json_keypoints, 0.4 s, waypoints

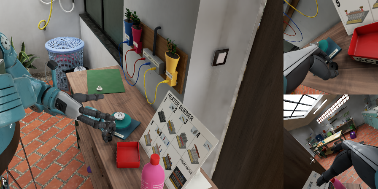R 508 -108 449, 92 30 -25, 31 -95 -3, 96, tips 15 -12 123, 21 106 124, 4 106 125. L 491 232 19, 0 1 -100, -59 -81 0, 15, tips 17 -25 124, 16 -66 125, 6 -45 63. Base. Camera 559 -697 877, 7 84 -54, 100 -6 5
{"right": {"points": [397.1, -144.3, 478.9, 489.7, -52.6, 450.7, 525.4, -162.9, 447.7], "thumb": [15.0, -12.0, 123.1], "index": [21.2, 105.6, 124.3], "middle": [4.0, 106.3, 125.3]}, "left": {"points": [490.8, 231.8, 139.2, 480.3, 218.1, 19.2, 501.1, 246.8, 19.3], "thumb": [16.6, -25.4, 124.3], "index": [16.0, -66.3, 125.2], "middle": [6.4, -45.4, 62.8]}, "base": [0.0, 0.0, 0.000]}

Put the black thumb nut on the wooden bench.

{"right": {"points": [396.4, -144.5, 479.2, 489.1, -52.9, 451.3, 524.7, -163.3, 448.2]}, "left": {"points": [490.8, 231.7, 134.6, 485.0, 224.2, 14.5, 496.8, 240.4, 14.6], "thumb": [18.6, -46.2, 118.3], "index": [18.7, -46.2, 118.3], "middle": [6.5, -44.5, 62.7]}, "base": [-0.2, 0.6, 0.000]}
